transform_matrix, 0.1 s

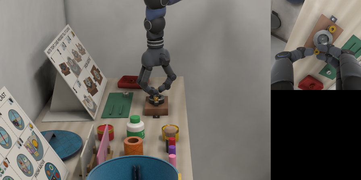R 725 -363 854, 0 0 -100, 82 57 0, 6, tips 0 -17 159, 15 12 160, -15 12 160. Base. Camera 495 1182 1459, 19 -92 -36, -98 -18 -5
matrix: -0.568 0.823 -0.003 0.725 0.823 0.568 -0.004 -0.363 -0.002 -0.004 -1.000 0.854; gripper: 0.006; thumb: 0.000 -0.017 0.159; index: 0.015 0.012 0.160; middle: -0.015 0.012 0.160
base: 0.000 0.000 0.000

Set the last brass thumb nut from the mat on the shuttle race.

matrix: -0.197 0.980 -0.005 0.725 0.980 0.197 -0.002 -0.361 -0.001 -0.005 -1.000 0.855; gripper: 0.004; thumb: 0.000 -0.014 0.158; index: 0.015 0.011 0.159
